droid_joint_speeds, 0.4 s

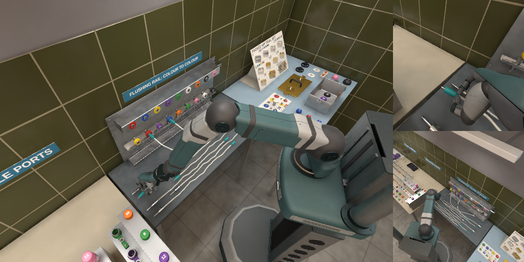R joints -11 69 88 -18 37, 684 158 40, 9 39 -92, 95 -30 -3, 0, tips 18 37 106, 19 54 108, 6 45 63. Torso joints 790. Base. Camera 335 516 983, 18 -63 -75, -96 -28 1

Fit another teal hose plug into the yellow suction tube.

[0.09, -0.16, 0.11, 0.21, 0.58, 1.00, 0.000, 0.000, 0.000, 0.000, 0.000, 0.000, 0.000, 0.000, 0.000, 0.000, 0.000, 0.000, 0.000]
